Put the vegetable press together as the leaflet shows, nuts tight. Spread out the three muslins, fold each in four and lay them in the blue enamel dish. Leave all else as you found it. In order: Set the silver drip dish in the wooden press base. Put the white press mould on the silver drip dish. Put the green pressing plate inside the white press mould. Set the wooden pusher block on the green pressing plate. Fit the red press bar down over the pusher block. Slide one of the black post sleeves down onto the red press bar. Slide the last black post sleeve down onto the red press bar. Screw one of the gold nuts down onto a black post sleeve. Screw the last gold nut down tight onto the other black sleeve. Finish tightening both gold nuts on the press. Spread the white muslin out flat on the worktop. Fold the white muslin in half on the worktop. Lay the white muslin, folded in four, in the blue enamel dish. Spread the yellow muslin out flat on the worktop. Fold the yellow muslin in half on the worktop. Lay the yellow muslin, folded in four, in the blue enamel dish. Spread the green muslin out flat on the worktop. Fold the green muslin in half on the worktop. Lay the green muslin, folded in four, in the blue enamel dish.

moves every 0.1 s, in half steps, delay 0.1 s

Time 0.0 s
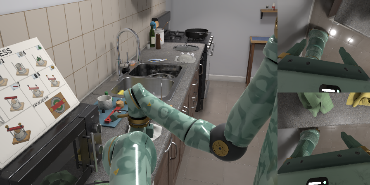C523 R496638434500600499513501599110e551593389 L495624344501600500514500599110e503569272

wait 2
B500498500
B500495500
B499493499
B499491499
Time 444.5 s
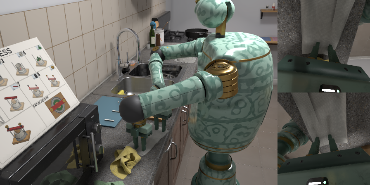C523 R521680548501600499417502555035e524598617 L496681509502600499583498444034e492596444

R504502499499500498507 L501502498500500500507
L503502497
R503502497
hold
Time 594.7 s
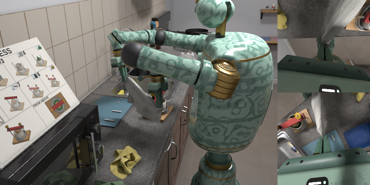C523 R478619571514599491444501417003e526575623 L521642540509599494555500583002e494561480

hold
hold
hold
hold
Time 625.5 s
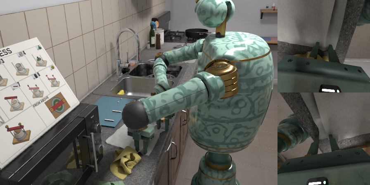C523 R525680550499600500413499550034e530608621 L497681503500600500587500450030e495598436

R507502496 L505502497
R505502497499500498504 L503502497500500500503
R507502496 L504504499
L504504499
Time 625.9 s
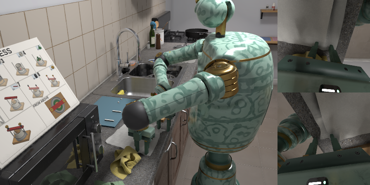C523 R526680550499600500413500550042e530608621 L498681503500600500587500450036e495598436

hold
hold
R502498499500498500497
R499492498
R493486496501496498491
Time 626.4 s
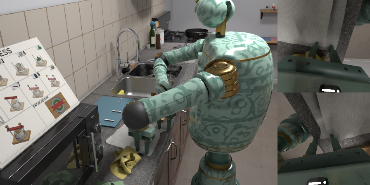C523 R526680550499600500413500549040e530608621 L498681503500600500587500450036e495598436

R487484491501494498484
R484488488500494500500
R482494486500494500493
R484502488500494500500
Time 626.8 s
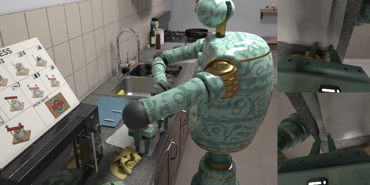C523 R524678548500600500411500546023e528606619 L498681503500600500587500450036e495598436

R487508489
R492512494501498502500
R498512499501498502497
hold
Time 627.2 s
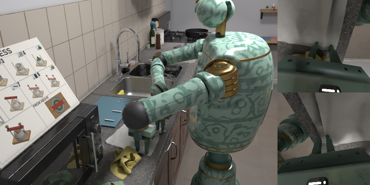C523 R521679546500600500410500544016e527607616 L498681503500600500587500450036e495598436

R500502500
hold
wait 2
R500502500500500500503
R500504500500500500503
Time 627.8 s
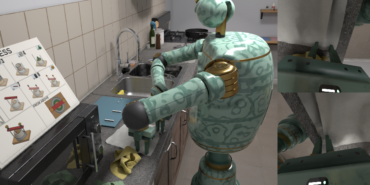C523 R521680546500600500410500543013e527608616 L498681503500600500587500450036e495598436

R502504499500500500497
R502504499
R500506500
hold
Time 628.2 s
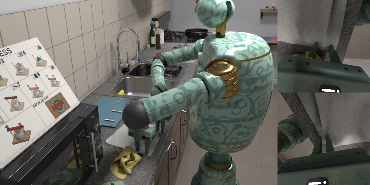C523 R521680546499600500410499543013e527608616 L498681503500600500587500450036e495598436

R502504499
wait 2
R502504499499500498506
R504504499
R504504499500500500504
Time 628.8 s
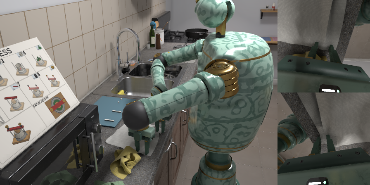C523 R521680546500600500410500543019e527608616 L498681503500600500587500450036e495598436

R504504499
R506504498500500500504
hold
R506504498499500498503
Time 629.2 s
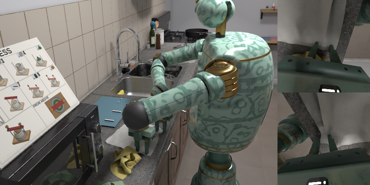C523 R522680545499600500410499543027e527608616 L498681503500600500587500450036e495598436

R508504498
R506506498499500498504
R506506498
R506504498500500500504
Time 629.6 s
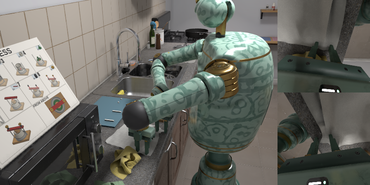C523 R522680545500600500410500543035e527608616 L498681503500600500587500450036e495598436

R507504496
R505504497
R506504498
hold
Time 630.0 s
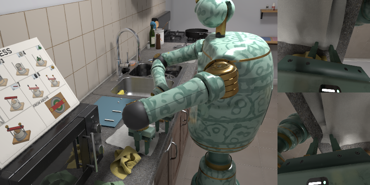C523 R523680544499600500410499543039e526608615 L498681503500600500587500450036e495598436

hold
hold
R502486499499496498500
R498468499499492496503 L502500499
R489458499499482498500 L502484499500496500500
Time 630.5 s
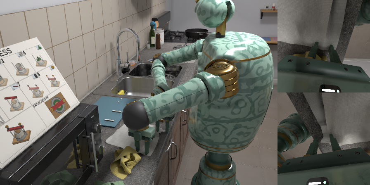C523 R524679544500600500409499542038e526608615 L498681503500600500587500450036e495598436

R484458500499474498500 L502466501500492500503
R478466502499468498500 L504458507500482500500
R469478502500466500500 L507460511500472500500
R464486503500466500500 L510468514500466500500
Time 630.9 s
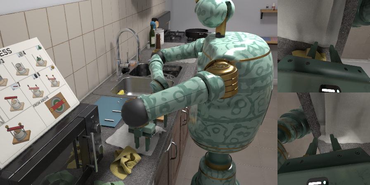C523 R520671544501600500403501526042e524601616 L499675503500600500590500456039e494594436

R460486504500466500500 L512480513500464500500
R456488507500466500500 L514486515500464500500
R454490508500466500500 L517490516500464500503
R452492506500464500500 L519492518500464500500
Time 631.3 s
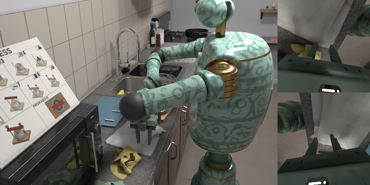C523 R512668545501600500400501501042e524600616 L501670506500600500598500481039e493591438

R450494507501464502503 L519492518500464500503
R450496507501466502500 L519494518500464500500
R453498508500466500500 L517496518500464500500
R454498508498466501500 L518498520502464499500
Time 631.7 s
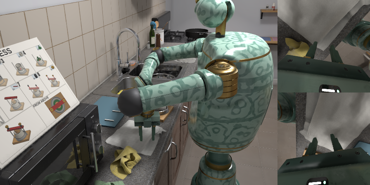C523 R501667547501600501403501475045e523600615 L505669510500600499600500508043e491589443

R454500508498464501500 L515500519502464499500
R454504506501464502500 L515500519500464500500
R454506506501466502500 L513502519500464500500
R453508508501466502500 L515504519500464500500
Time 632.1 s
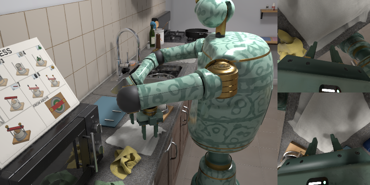C523 R491667548501600501413501451045e523601613 L508668514500600500594500534043e490589448

R451510509501466502500 L515506519502464499500
R453514508498466501500 L513506519502464499500
R452516506498466501500 L513508519500464500500
R448516507501464502500 L516510521500464500500
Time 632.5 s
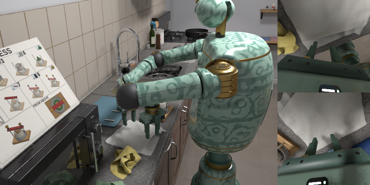C523 R481669550501600501428501431045e522604609 L511670518500600500582500558043e490589454

R451518509501466502500 L516512521502464499500
R460516506501472502500 L513512519502464499500
R470512504499480502500 L513514519500466500500
R484506502 L511512518500472500500
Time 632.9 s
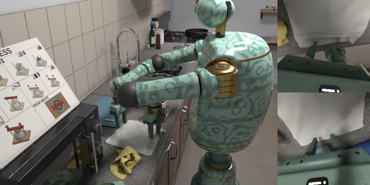C523 R471673552501600501446501416045e521607602 L514672522501600500563500578043e489591459

R497502503501498502500 L510508514502480499500
L506504507502488499500
L502502501500496500500
R500498500500500500500
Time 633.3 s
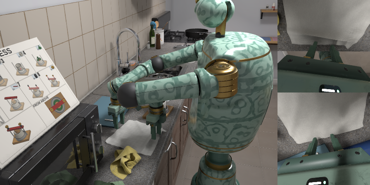C523 R469674552500600501450501413045e521608601 L515674525501600500549499587043e489592463

R500498500
hold
R502504499500498500500 L500504500500498500500
R502510499 L501510502501496502500
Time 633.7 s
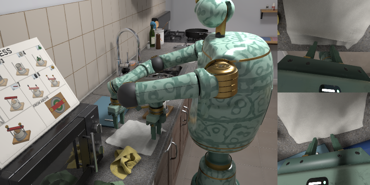C523 R468674552500600501450501413045e521608601 L515674525501600500550500587043e489592463

R502516501498496501500 L503516505501494502500
R502518501498496501500 L503520505500492500500
R502516501498496501500 L503518505500492500500
R502512499 L501512504
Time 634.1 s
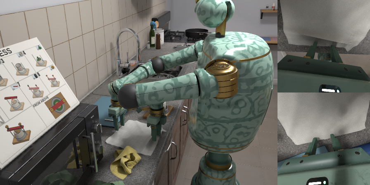C523 R469678552500600500453500412045e522610601 L516678526500600500545500589043e490595465

R502506499 L501506502500498500500
hold
R500500500
hold
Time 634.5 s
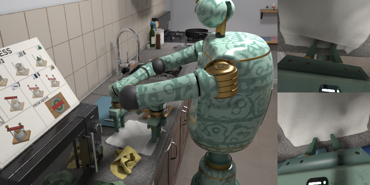C523 R469679552500600499453499412045e522611601 L516680527500600500544500590043e490596465

hold
R502502499 L502502499
R502506499 L502504499
R500508500 L500506500
R500508500 L500506500
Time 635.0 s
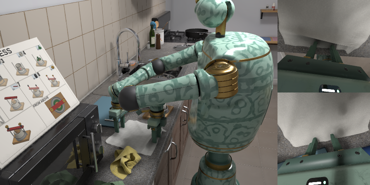C523 R469680552500600499453499412045e522611601 L516680527500600500544500590043e490597465

R502508499500498500497 L500506500
R502510499500498500509 L500506500
R502508499 L500508500
hold
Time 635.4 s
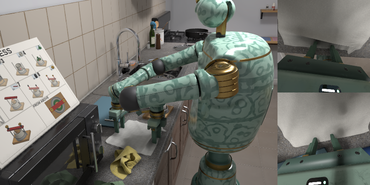C523 R469680552500600500454500411044e522611600 L516681527500600500544500590043e490597465

L500506500
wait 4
R502508501499500498500 L500504500
hold
hold
hold
R502508499500500500494 L500506500500500500494
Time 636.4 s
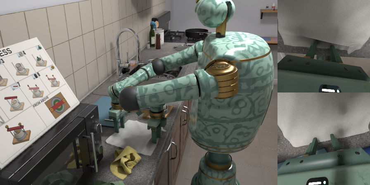C523 R469680552500600500454500411044e522611600 L516681527500600500544500590043e490597465

hold
R502508501500500500490
hold
R502508499499500498505 L500506500500500500497
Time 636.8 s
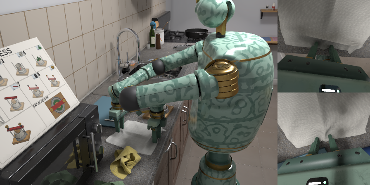C523 R469680552500600500454500411030e522611600 L516681527500600500544500590037e490597465

hold
hold
hold
R502508501500500500494 L499504498500500500494
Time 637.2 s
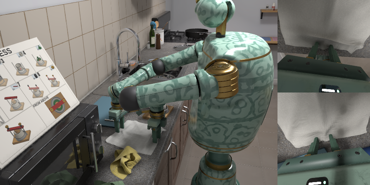C523 R469680552500600500454500411035e522611600 L516681527500600500544500590035e490597465

hold
L500506500
hold
R502508499500500500496 L500506500500500500496
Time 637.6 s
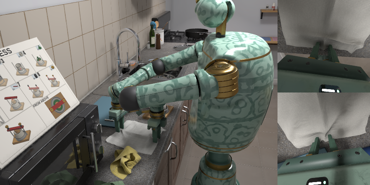C523 R469680552500600500454500411029e522611600 L516681527500600500544500590029e490597465

hold
hold
hold
R502508499499500498494 L499506498500500500495
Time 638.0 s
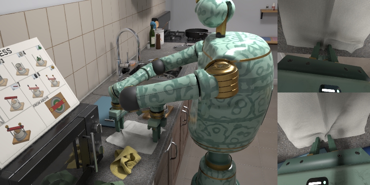C523 R469680552499600500454500411026e522611600 L516681527500600500544500590025e490597465

hold
hold
hold
R501508502500500500496 L500506500500498500496
hold
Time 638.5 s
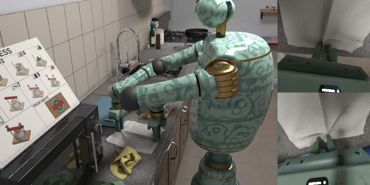C523 R469680552500600500454500411020e522611600 L516681527500600500544500590020e490597465

L499506498500500500500
hold
R502508499502500499495 L500506500500500500495
hold
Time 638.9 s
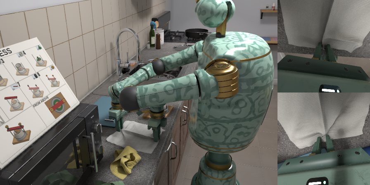C523 R469680552500600500454500411012e522611600 L516681527500600500544500590012e490597465

hold
hold
R502508501499500498497 L499506498500500500497
R502508501499500498497
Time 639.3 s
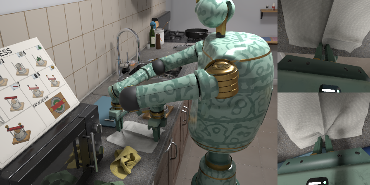C523 R469680552500600500453500412011e522611600 L516681527500600500544500590008e490597465

hold
hold
R502508499500500500495 L498506501500500500497
R502508499500500500495
R502508501499498498505 L500506500500500500505
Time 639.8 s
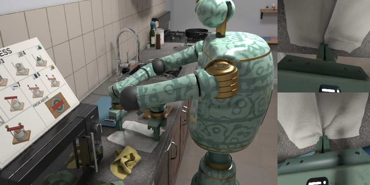C523 R469680552499600500453500412003e522611600 L516681527500600500544500590002e490597465

hold
R502508499500500500495 L498506499500500500495
hold
hold
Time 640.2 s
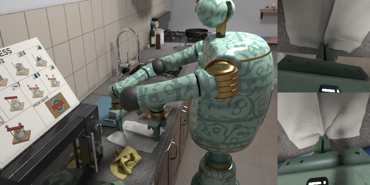C523 R469680552500600500454500411003e522611600 L516681527500600500544500590004e490597465

hold
hold
R502510501
hold
R502508501
R502508501501500498500
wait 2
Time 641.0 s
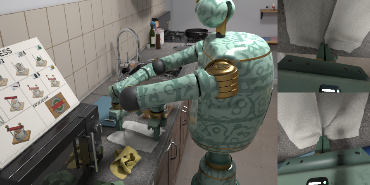C523 R469680552500600500454500411002e522611600 L516681527500600500544500590002e490597465

R500496500 L499494496500502500500
R498484499500502500500 L496482491500504500500
R492464494498506501500 L495462487500508500500
R489448490498506501500 L495450483498510501500
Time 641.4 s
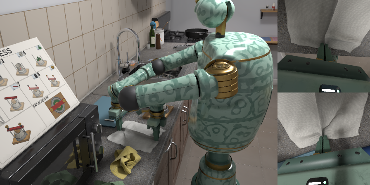C523 R468678552500600500453500412002e521609600 L515678525500600501546499589002e490594463

R488444487496504501500 L493446479495506503500
R487446483493502504500 L492446477493502504500
R486448479493500504500 L490446478491500504500
R486448477491500504500 L490446476491500504500
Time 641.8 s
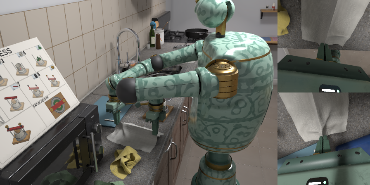C523 R466668549499600497450497413002e520605601 L514668522498600498549503587002e489586461

R484452471489500505500 L488450470489500505500
R481452468489500507500 L485452467487500505500
R478456464487500507500 L480456464485500506500
R478462464487500507500 L480462462487500507500
